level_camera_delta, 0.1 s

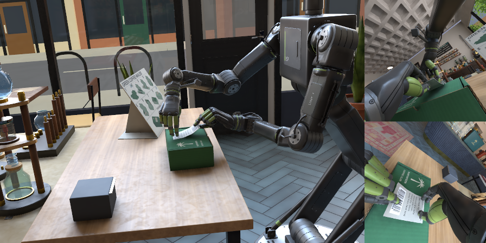R -58 445 1331, 0 100 0, -17 0 -99, 29, tips 15 25 125, 24 69 126, 6 69 125, -10 40 66, -21 40 59. L 28 435 1351, -91 40 -11, 38 91 15, 0, tips 15 -42 124, 17 -52 125, 7 -45 63, -10 -43 56, -22 -42 51. Base. Camera 1329, -2 29 96, 100 7 0

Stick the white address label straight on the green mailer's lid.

R501513501500500500499t500500500r500500500l499500499 L500500501500500500500t502493498i502510496m500500500r500501500l500500500 B500500500
